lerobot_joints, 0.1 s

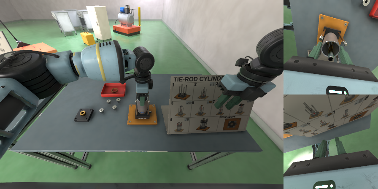R joints 124 65 -80 120 101 -103 -119, 417 -310 220, 0 1 -100, -9 -100 -1, 30. L joints 124 10 -96 82 98 -86 -18, 519 -1 145, 0 0 -100, 100 1 0, 56. Torso joints 414. Base. Head 0 45. Camera 191 0 503, 71 0 -71, 0 -100 0
{"right_j1.pos": 123.7, "right_j2.pos": 65.2, "right_j3.pos": -80.1, "right_j4.pos": 119.8, "right_j5.pos": 101.4, "right_j6.pos": -102.5, "right_j7.pos": -118.8, "right_grip.pos": 27, "left_j1.pos": 123.5, "left_j2.pos": 10.1, "left_j3.pos": -95.9, "left_j4.pos": 82.0, "left_j5.pos": 98.0, "left_j6.pos": -86.4, "left_j7.pos": -18.3, "left_grip.pos": 51, "t1.pos": 413.7, "forward.pos": 0.0, "left.pos": 0.0, "turn_left.pos": 0.0, "pan.pos": 0.3, "tilt.pos": 45.0}

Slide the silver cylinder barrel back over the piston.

{"right_j1.pos": 123.7, "right_j2.pos": 65.2, "right_j3.pos": -80.1, "right_j4.pos": 119.8, "right_j5.pos": 101.4, "right_j6.pos": -102.5, "right_j7.pos": -118.8, "right_grip.pos": 27, "left_j1.pos": 123.1, "left_j2.pos": 10.1, "left_j3.pos": -96.1, "left_j4.pos": 82.1, "left_j5.pos": 97.5, "left_j6.pos": -86.0, "left_j7.pos": -18.2, "left_grip.pos": 44, "t1.pos": 413.7, "forward.pos": 0.1, "left.pos": -0.1, "turn_left.pos": 0.0, "pan.pos": 0.3, "tilt.pos": 45.0}
